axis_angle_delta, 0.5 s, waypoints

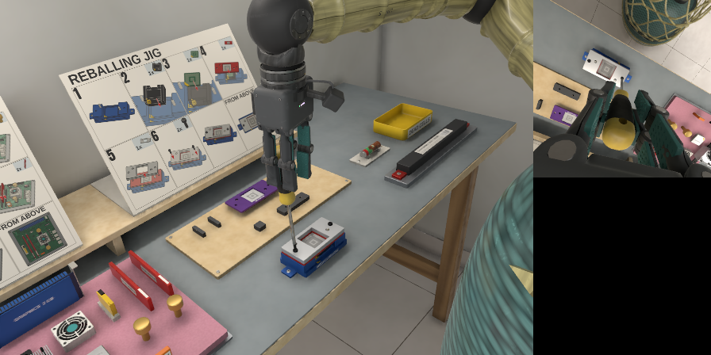R 509 13 204, 1 1 -100, -32 95 1, 31. Camera 32 380 570, 70 -48 -53, -60 -79 -9

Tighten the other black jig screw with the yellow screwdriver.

position: -0.2 0.1 0.0; rotation: 0.00 0.02 -1.00 59.8; gripper: 2.3
